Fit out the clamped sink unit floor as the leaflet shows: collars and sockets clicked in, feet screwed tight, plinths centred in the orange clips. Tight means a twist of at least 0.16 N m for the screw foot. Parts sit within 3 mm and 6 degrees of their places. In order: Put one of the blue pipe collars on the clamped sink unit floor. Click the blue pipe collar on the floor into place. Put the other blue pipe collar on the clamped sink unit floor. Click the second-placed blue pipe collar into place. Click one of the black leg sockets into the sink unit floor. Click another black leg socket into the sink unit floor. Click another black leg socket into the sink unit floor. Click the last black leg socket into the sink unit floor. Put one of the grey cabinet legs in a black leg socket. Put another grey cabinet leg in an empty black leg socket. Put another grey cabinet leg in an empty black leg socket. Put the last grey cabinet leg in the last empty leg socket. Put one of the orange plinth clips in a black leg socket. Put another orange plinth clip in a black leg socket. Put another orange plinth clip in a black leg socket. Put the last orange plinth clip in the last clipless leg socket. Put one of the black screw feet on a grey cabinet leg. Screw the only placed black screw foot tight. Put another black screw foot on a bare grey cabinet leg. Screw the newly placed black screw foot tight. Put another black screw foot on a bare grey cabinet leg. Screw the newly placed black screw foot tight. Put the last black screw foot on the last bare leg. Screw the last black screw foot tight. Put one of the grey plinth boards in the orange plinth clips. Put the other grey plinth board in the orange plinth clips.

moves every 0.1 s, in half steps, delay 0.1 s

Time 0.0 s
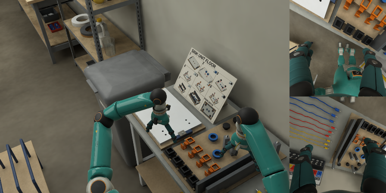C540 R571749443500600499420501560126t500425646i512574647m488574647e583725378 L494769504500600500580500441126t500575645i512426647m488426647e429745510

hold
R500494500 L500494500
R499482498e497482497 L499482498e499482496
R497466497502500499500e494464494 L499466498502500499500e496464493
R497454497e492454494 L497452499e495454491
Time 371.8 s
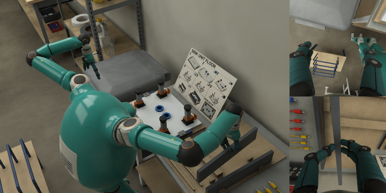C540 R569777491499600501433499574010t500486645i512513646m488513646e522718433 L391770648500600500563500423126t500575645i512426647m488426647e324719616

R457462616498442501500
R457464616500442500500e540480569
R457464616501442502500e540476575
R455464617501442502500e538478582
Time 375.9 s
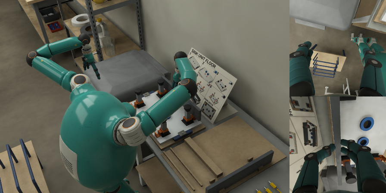C540 R526789605496600498412495452010t500486645i512513646m488513646e529725532 L391770648500600500563500423126t500575645i512426647m488426647e324719616

hold
R500506500
R500516500
R500522500
R500522500
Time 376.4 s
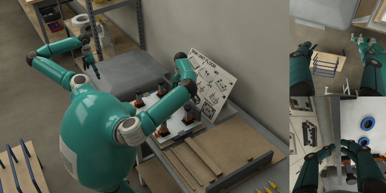C540 R525792605496600498412495452010t500486645i512513646m488513646e529727532 L391770648500600500563500423126t500575645i512426647m488426647e324719616

R500518500
R500512500
hold
hold
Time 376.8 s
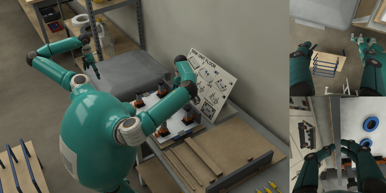C540 R525795605496600498412495452010t500486645i512513646m488513646e529728532 L391770648500600500563500423126t500575645i512426647m488426647e324719616

R500502500
hold
R500504500t500517492i500484493m500484493
Rt500506498i500494498m500494498
Rt500499500i500501500m500501500
Rt500498500i500502500m500502500
Rt500497500i500503500m500503500
Rt500497500i500503500m500503500
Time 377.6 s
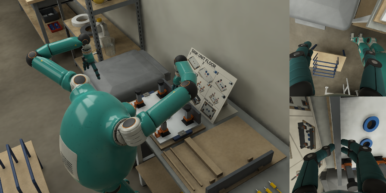C540 R525795605496600498412495452014t500484645i512515647m488515647e529729532 L391770648499600500563500423126t500575645i512426647m488426647e324719616

hold
Ri500502500m500502500
Rt500499500
Rt500498500i500501500m500501500
Ri500501500m500501500
hold
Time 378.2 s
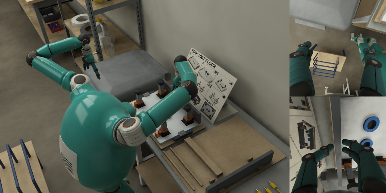C540 R525796605496600498412495452022t500480645i512519647m488519647e529729532 L391770648500600500563500423126t500575645i512426647m488426647e324719616

hold
R500486500
R499468498
R503442491500498500500
R509426476500494500500
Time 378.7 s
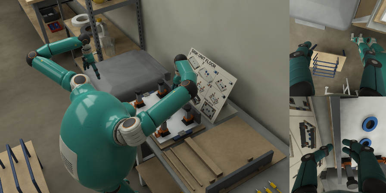C540 R525793605496600498412495452022t500480645i512519647m488519647e529727532 L391770648500600500563500423126t500575645i512426647m488426647e324719616

R525430444502482499500
R539446410502470499500t500499501i500501500m500501500
R547470389500462500500e542474393
R549490382499460498500
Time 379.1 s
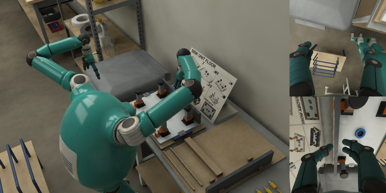C540 R531778594497600499419497441023t500479645i512519647m488519647e534719520 L391770648500600500563500423126t500575645i512426647m488426647e324719616

R551500381499460498500
R551504381500460500500
R551502381500460500500
R551502381499460498500
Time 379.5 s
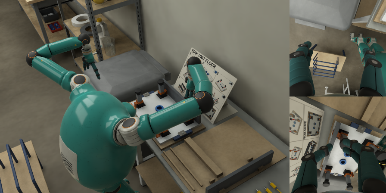C540 R542777568498600499441498420024t500479646i512520647m488520647e542718494 L391770648500600500563500423126t500575645i512426647m488426647e324719616

R551502381499460498500
R553500381499460498500
R553500381497460499500e477498398
R551502381497460499500e470498405
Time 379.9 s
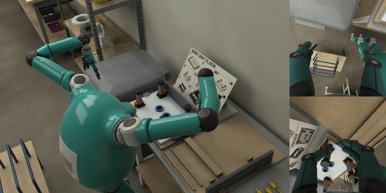C540 R553777542500600499467499406024t500479646i512520647m488520647e541719469 L391770648500600500563500423126t500575645i512426647m488426647e324719616

R549502382500460500500e465500408
R551502381500460500500
R551502381497460499500
R553500381499458496500
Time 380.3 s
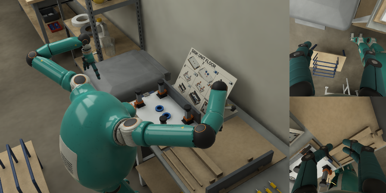C540 R564778516500600499497499400024t500479646i512520647m488520647e534719449 L391770648500600500563500423126t500575645i512426647m488426647e324719616

R551502381499458498500
R551502381497460499500
R552512383497460497500
R548526391497462497500
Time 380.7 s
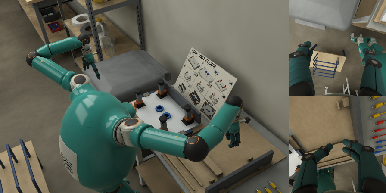C540 R576778490501600499527498404024t500479646i512520647m488520647e525720436 L391770648500600500563500423126t500575645i512426647m488426647e324719616

R535550418497472499500
R522566449500482500500
R510558478
R502538493499498498500
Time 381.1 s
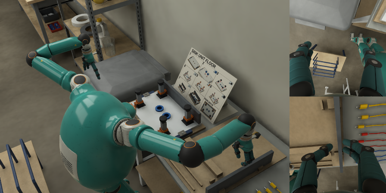C540 R584788472502600498547498412024t500479646i512520647m488520647e521721431 L391770648500600500563500423126t500575645i512426647m488426647e324719616

R500518500
R500506500
hold
hold
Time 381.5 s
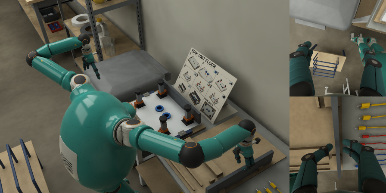C540 R584793471503600498547497412024t500479646i512520647m488520647e522721431 L391770648500600500563500423126t500575645i512426647m488426647e324719616

hold
R501512502
R501526502500498500500
R498542501
R498550501
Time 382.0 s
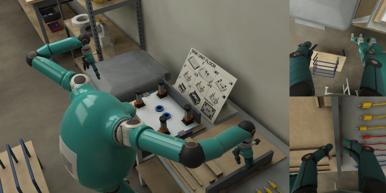C540 R584796471503600498548497412024t500479646i512520647m488520647e522722431 L391770648500600500563500423126t500575645i512426647m488426647e324719616

R501544502
R502532499
R500516500
R500506500
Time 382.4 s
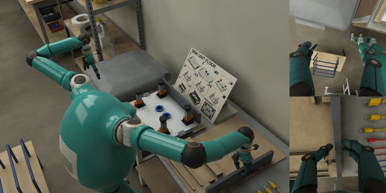C540 R584805471503600498548497412024t500479646i512520647m488520647e524723432 L391770648500600500563500423126t500575645i512426647m488426647e324719616

hold
R500500500
Rt500505500i500495500m500495500
Rt500506500
Rt500506500i500495500m500495500
